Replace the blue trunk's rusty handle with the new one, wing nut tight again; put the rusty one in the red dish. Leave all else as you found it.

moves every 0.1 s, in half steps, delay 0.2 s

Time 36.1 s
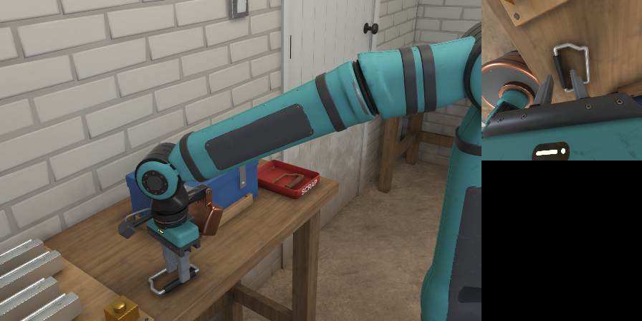C525 R460647426500600500431500572034

hold
R504498501
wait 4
R501512499
R501524499
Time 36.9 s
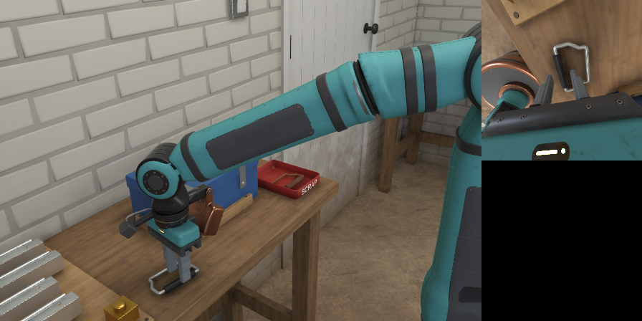C525 R461647426500600500431500572034

R501530499
R500526500
hold
R503506500
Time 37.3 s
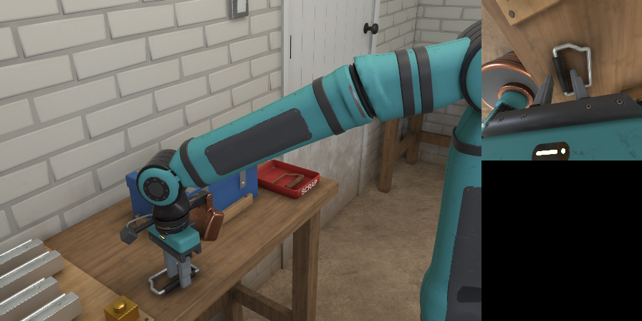C525 R461651426501600500431500572034

hold
R503498500501498501466
hold
hold
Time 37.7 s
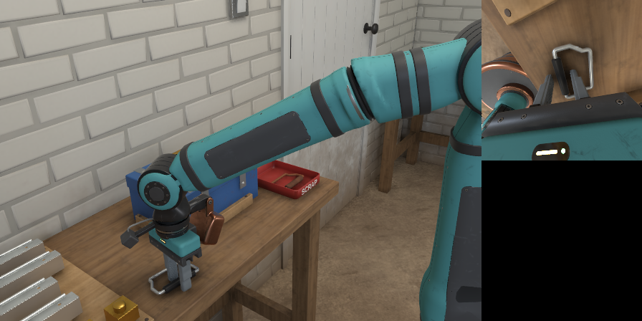C525 R461652426500600500431500572034

R501498501499500501500
hold
hold
R501498499500500500500
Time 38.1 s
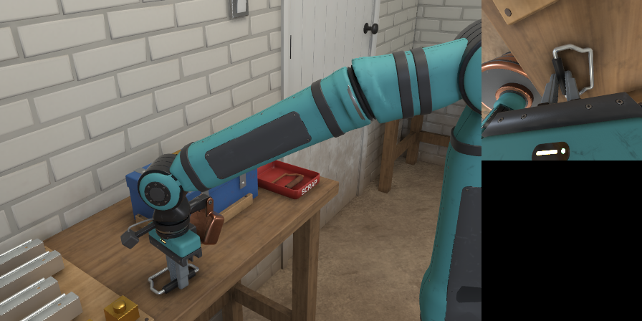C525 R461652426500600500430500572015

hold
hold
hold
R503482500
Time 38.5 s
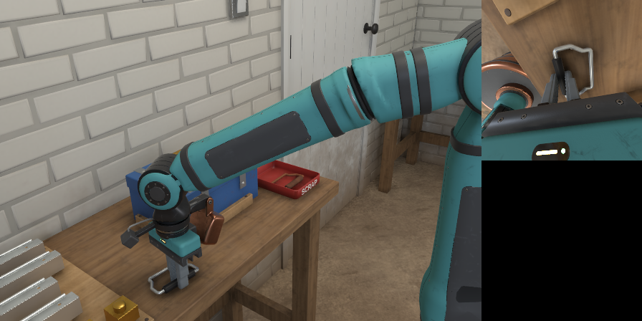C525 R461652426500600500430500572015

R503462500
R503428503500498500500
R504400507500496500500
R506380514
R507370524500494500500
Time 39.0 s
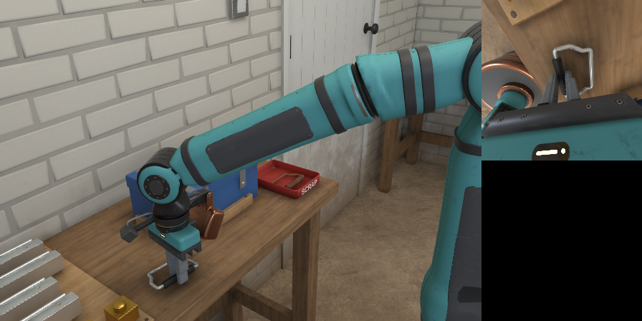C525 R461648426500600500430500572015

R511372537
R514378551500494500500
R520392570500496500500
R524408588500494500500
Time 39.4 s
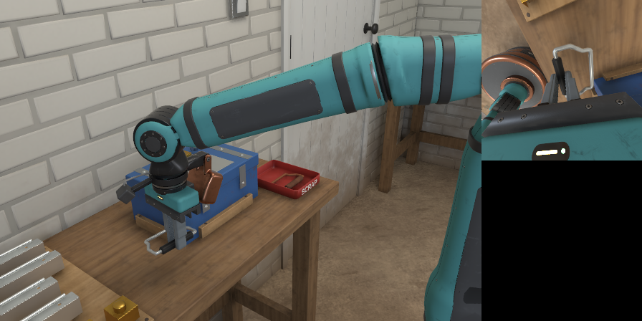C525 R461628429500600500428500570015

R530434607500494500500
R533458620
R534484626503496500500
R536500629503496500500
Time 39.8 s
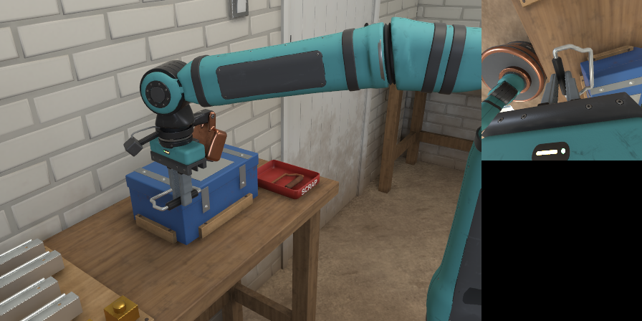C525 R465612443500600499426500567015

R535512629503494500500
R536518628502494499500
R534520624502494499500
R532520615
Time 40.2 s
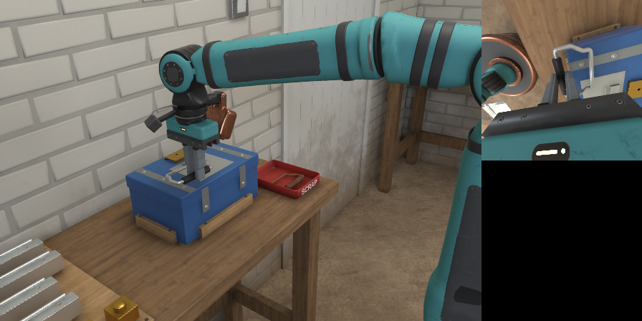C525 R470610464500600499424500565015

R527518598501496502500
R522518577
R515516550
R510516528502498499500
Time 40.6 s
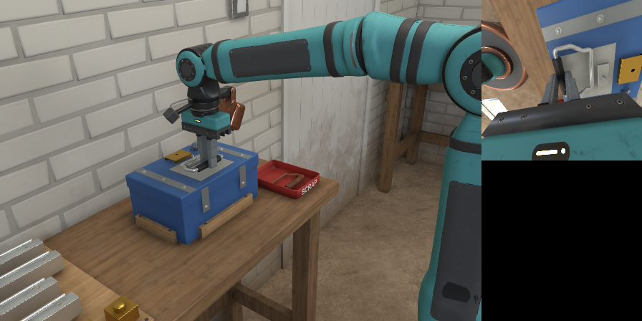C525 R475613483500600499423500563015

hold
hold
hold
hold
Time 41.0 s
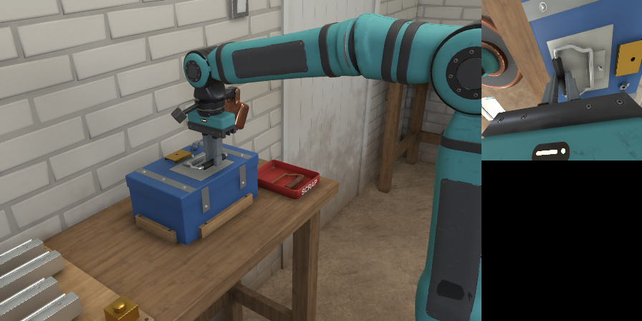C525 R477616490500600500422500562015

hold
hold
R500498497
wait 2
R500498497
R499500498
R499504498
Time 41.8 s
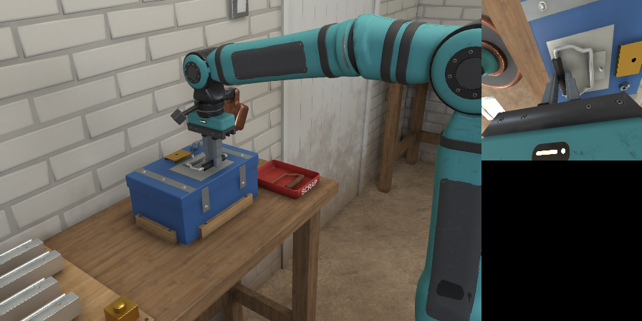C525 R477617490500600500422500562015

R499506498
R500508497
R502508499
R502508499
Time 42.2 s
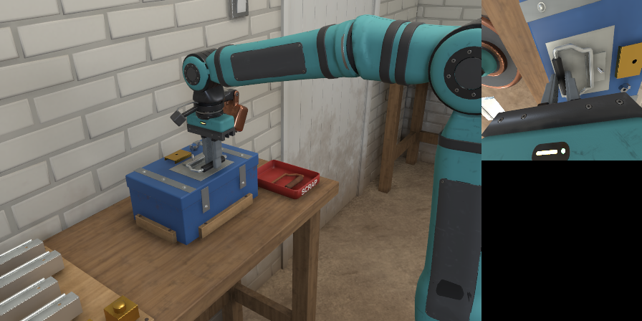C525 R477618490500600500422500562015

R502508499
R502506499
hold
R502498499
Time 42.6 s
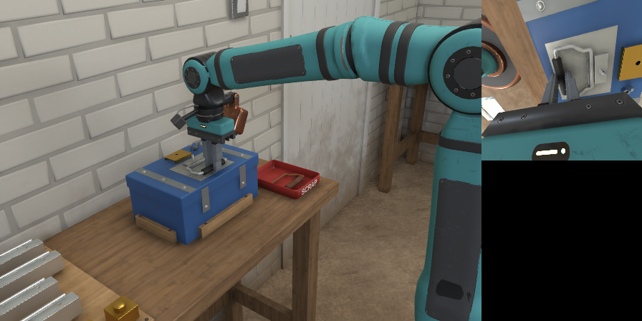C525 R477619490500600500422500562015

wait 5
R502498499500500500516
hold
hold
hold
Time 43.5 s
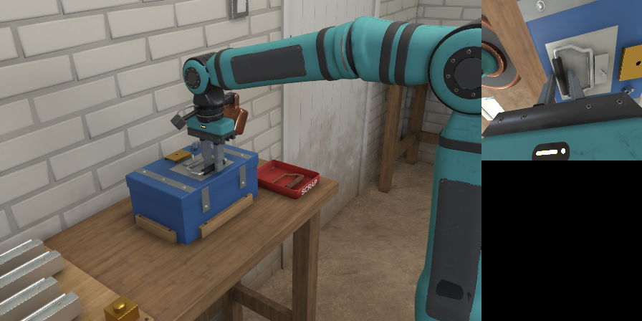C525 R477620490500600500422500562031

R502494499
R500480500
R497464502
R481450515
R461446531501502502521
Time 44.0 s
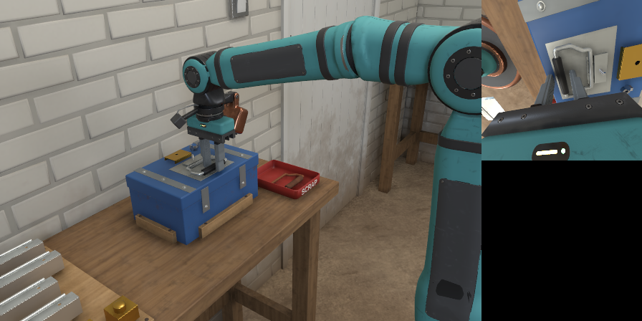C525 R477618490500600500422500562031

R433458553
R416476567
R407496572500500500500
R412508569
